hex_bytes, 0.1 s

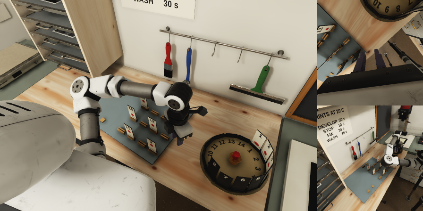R 36 629 404, 0 100 0, 45 0 -90, 26. Base. Camera 844, -4 74 67, 100 5 0

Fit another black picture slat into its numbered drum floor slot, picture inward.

7977948397FD8009D0C36800800800
